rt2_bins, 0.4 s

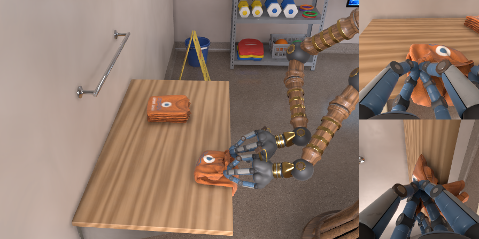R 653 -91 54, 96 3 -28, -21 72 -66, 3, tips 0 -9 181, 10 0 183, -1 13 181, -7 2 182. L 685 45 57, 93 -22 -28, 5 -71 70, 0, tips 0 12 179, 12 -2 180, 0 -7 180, -13 -1 179. Base. Camera 784 1135 1080, 7 -82 -57, -100 -6 -3

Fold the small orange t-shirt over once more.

0 123 128 120 128 120 128 255 128 128 128 128 128 128 128 128 128 128 128 128 125 129 121 128 121 129 255 128 128 128 128 128 128 128 128 128 128 128 128 128 128 128
